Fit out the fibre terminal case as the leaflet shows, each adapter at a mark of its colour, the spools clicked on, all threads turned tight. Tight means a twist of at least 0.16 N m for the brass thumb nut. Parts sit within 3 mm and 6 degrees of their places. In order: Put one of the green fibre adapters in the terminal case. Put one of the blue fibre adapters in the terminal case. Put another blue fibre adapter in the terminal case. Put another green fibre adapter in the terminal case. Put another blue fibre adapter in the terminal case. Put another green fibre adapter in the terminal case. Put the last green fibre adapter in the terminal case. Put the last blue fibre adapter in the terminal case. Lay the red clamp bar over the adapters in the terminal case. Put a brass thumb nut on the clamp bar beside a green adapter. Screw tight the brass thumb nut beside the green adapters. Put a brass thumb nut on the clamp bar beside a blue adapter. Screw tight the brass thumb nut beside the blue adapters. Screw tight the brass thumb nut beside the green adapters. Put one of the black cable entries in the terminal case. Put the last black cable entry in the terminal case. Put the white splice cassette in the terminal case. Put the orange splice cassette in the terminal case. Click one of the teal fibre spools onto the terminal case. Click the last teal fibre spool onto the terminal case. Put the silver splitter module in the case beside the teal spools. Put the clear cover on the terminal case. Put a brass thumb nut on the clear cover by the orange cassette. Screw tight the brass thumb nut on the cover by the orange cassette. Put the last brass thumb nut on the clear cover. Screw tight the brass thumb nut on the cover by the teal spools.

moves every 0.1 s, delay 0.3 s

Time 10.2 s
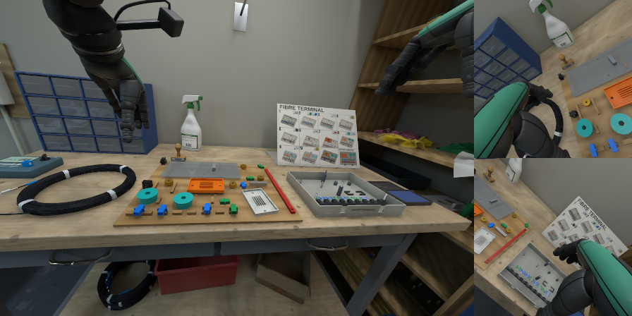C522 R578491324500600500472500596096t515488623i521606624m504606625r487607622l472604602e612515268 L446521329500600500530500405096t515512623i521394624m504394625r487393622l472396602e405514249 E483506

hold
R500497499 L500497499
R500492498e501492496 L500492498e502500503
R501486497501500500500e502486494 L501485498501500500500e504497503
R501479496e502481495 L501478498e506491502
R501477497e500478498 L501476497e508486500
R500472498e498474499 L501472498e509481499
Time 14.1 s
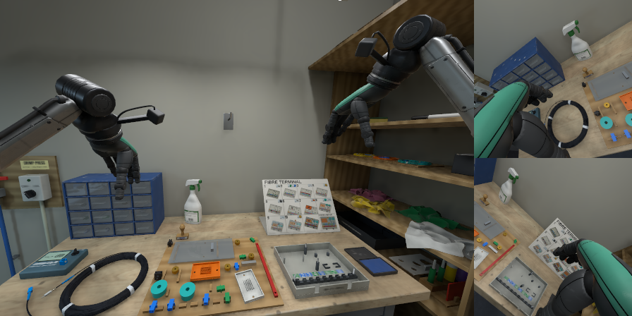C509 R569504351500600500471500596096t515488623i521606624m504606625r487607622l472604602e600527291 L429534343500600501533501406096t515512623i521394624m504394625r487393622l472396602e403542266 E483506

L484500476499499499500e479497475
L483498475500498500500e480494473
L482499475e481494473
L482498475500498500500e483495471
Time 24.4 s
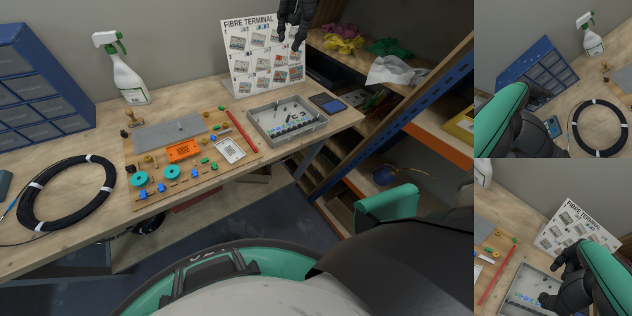C555 R526532351500600500461500592023t515520624i515573626m506544575r490541566l478539560e605523298 L382515278500600500548500412096t515512623i521394624m504394625r487393622l472396602e375524198 E482552

R483522491500499500500
R483522491500499500500
R483522490
R483522489500499500500
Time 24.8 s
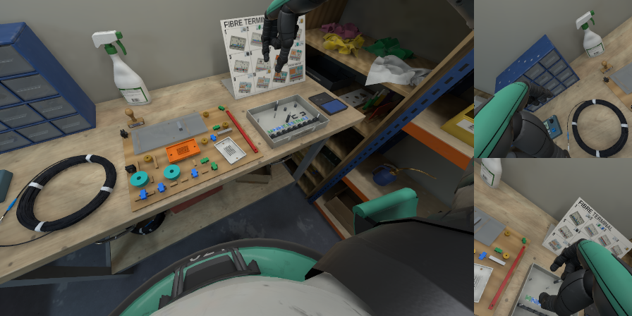C555 R518542348500600500461500592023t515520624i515573626m506544575r490541566l478539560e604525299 L382515278500600500548500412096t515512623i521394624m504394625r487393622l472396602e375524198 E482552

R484522488
R484522488500499500500
R484522488
R485522488500499500500
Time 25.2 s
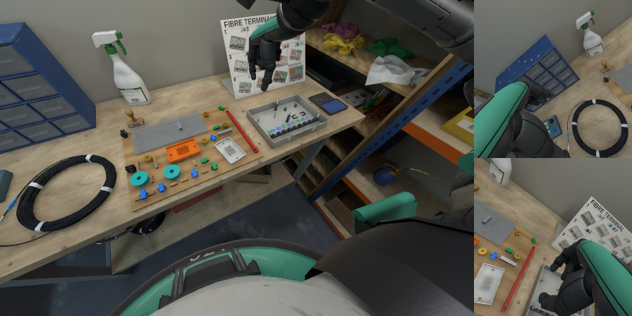C555 R512550344500600500460500591023t515520624i515573626m506544575r490541566l478539560e602527301 L382515278500600500548500412096t515512623i521394624m504394625r487393622l472396602e375524198 E482552

R485522487e495502505
R485521486500499500500e493503506
R485521486
R485523486499499500500
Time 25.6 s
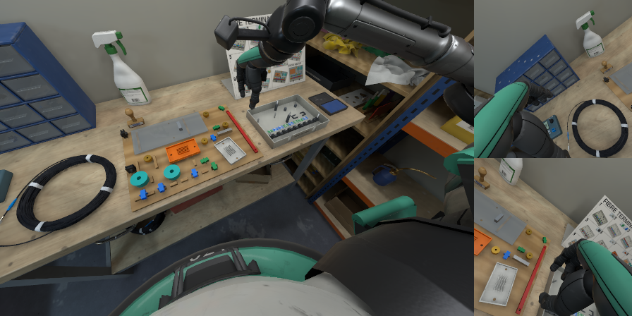C555 R505560339500600500458500591023t515520624i515573626m506544575r490541566l478539560e599530304 L382515278500600500548500412096t515512623i521394624m504394625r487393622l472396602e375524198 E482552

R485521486
R485521486500498501500
R485521486
R485522486500499500500
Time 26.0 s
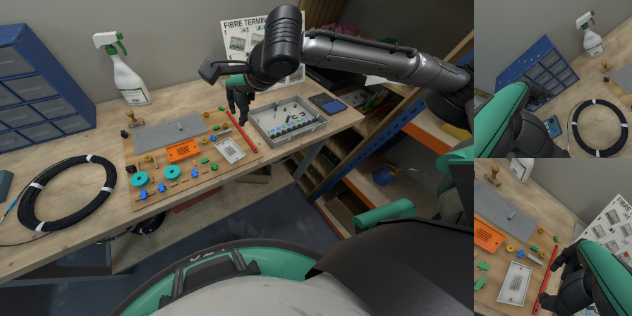C555 R498570333500600500457500590023t515520624i515573626m506544575r490541566l478539560e595533307 L382515278500600500548500412096t515512623i521394624m504394625r487393622l472396602e375524198 E482552

R485521486
R484523486500499500500
R480529482e480513510
R477535478500498500500
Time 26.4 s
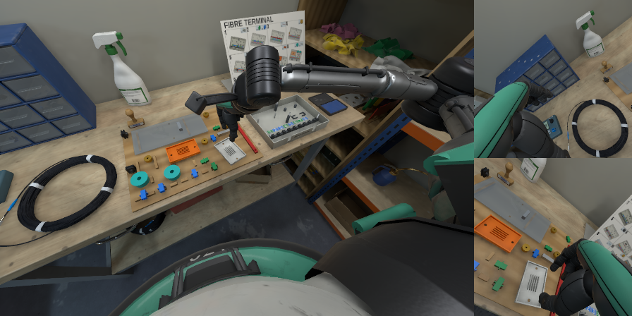C555 R492579327500600500456500590023t515520624i515573626m506544575r490541566l478539560e590537310 L382515278500600500548500412096t515512623i521394624m504394625r487393622l472396602e375524198 E482552

R478532480
R483523485500499500500
R491512492
R498505497
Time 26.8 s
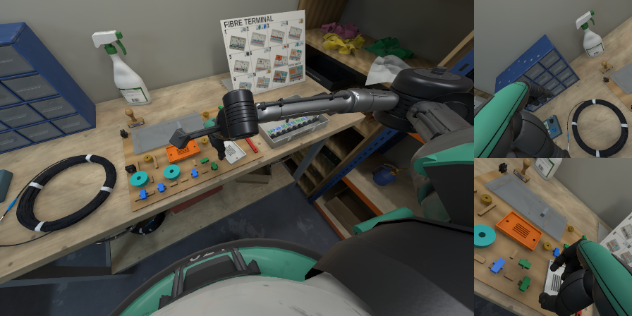C555 R484591319500600500454500589023t515520624i515573626m506544575r490541566l478539560e581542314 L382515278500600500548500412096t515512623i521394624m504394625r487393622l472396602e375524198 E482552

R500500499
hold
R500501500
R501508503
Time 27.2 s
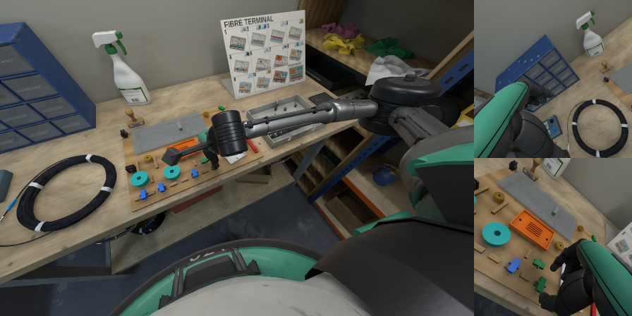C555 R480596316500600500453500588023t515520624i515573626m506544575r490541566l478539560e576547315 L382515278500600500548500412096t515512623i521394624m504394625r487393622l472396602e375524198 E482552

R502516504
R502518504
R502517502
R501515501
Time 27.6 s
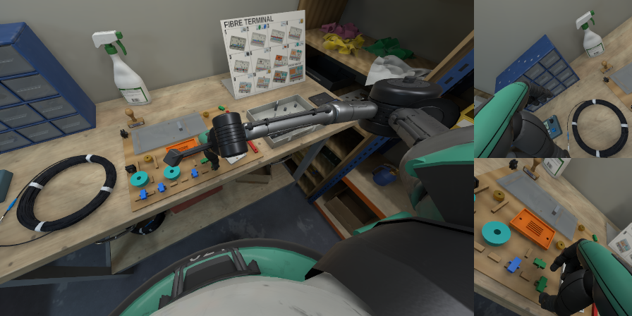C555 R480598317500600500453500588023t515520624i515573626m506544575r490541566l478539560e576547315 L382515278500600500548500412096t515512623i521394624m504394625r487393622l472396602e375524198 E482552

R500513500e500502499
R500508500
hold
hold
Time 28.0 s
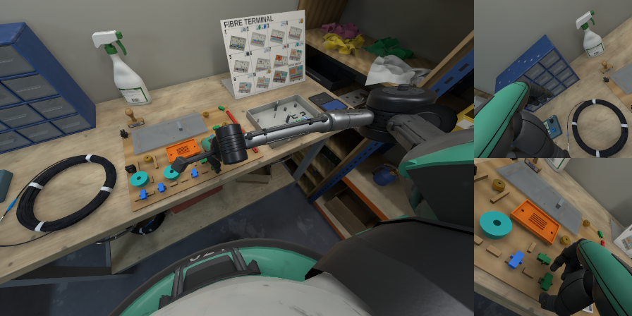C555 R481605318500600500453500588023t515520624i515573626m506544575r490541566l478539560e577550313 L382515278500600500548500412096t515512623i521394624m504394625r487393622l472396602e375524198 E482552

Rt500503500i500497500
Rt500509500i500491500
Rt500502500i500498500
Rt500508499i500493499m500500498r500500499l500500499
Rt500502500i500496500m500500499r500499500l501500500
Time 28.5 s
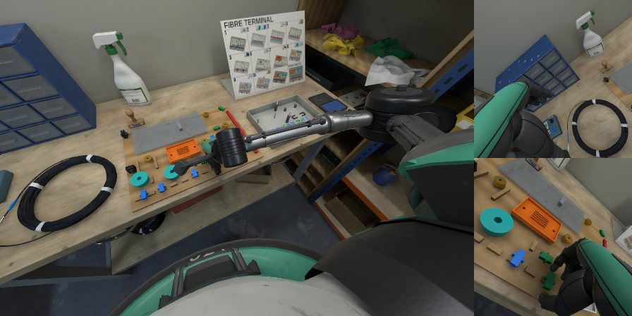C555 R481607318500600500453500588023t515520624i515573626m506544575r490541566l478539560e577551313 L382515278500600500548500412096t515512623i521394624m504394625r487393622l472396602e375524198 E482552

Rt500504500i500495500m499500500
Rt500501500i500498500m500500501
Rt501508498i501492497m500500499r500501498l500500499
Rt501515496i502486495m500500497r500500497l500500497
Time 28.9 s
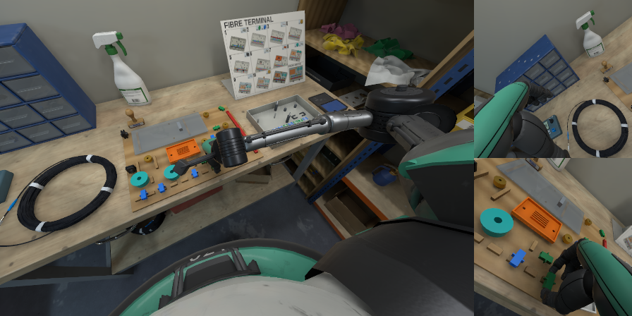C555 R481607318500600500453500588014t515527624i515567625m506544574r490541566l478539559e577551313 L382515278500600500548500412096t515512623i521394624m504394625r487393622l472396602e375524198 E482552

Rt501516495i502485495
R500499500t501517495i502485495m500500497r500500497l501500497
R500494500i502486496m500500497r500500497
R500489500m500500497r500500497l501501498
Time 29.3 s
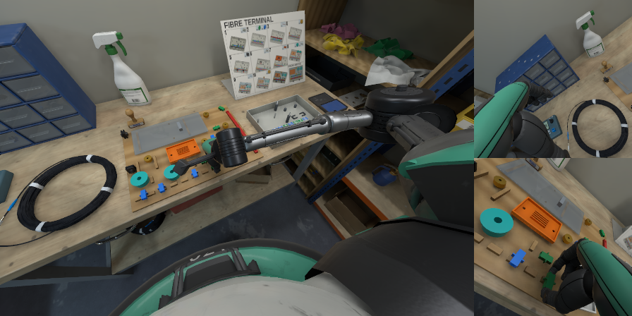C555 R481607318500600500453500588010t515528624i516564625m506544573r490540564l479539558e577551313 L382515278500600500548500412096t515512623i521394624m504394625r487393622l472396602e375524198 E482552

R500486500m500500497r500500497l500500498
R500487500
R500492500t502515496i502485495m500500497r500501497l500500498
hold
